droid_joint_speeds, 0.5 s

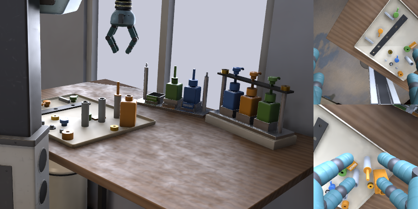R joints 93 50 -107 106 -93 75 -33, 461 -197 230, 0 -1 -100, -1 -100 1, 29, tips 19 -23 131, 19 23 131, -19 22 131, -19 -22 131. L joints 114 38 -96 95 -70 98 -33, 477 152 450, -1 -1 -100, 0 -100 1, 112, tips 19 66 131, 19 -66 131, -19 -66 131, -19 66 131. Torso joints 841. Base. Camera -1060 -438 478, 96 7 -28, 9 -99 6

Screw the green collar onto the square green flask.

[0.00, -0.02, 0.00, -0.01, 0.00, 0.01, 0.01, 0.74, 0.000, 0.000, 0.000, 0.000, 0.000, 0.000, 0.000, 0.000, 0.000, 0.000, 0.000, 0.000, 0.00, 0.02, 0.00, 0.01, 0.00, 0.00, -0.01, 0.00, 0.000, 0.000, 0.000, 0.000, 0.000, 0.000, 0.000, 0.000, 0.000, 0.000, 0.000, 0.000, 0.000, 0.028, 0.054, 0.003]
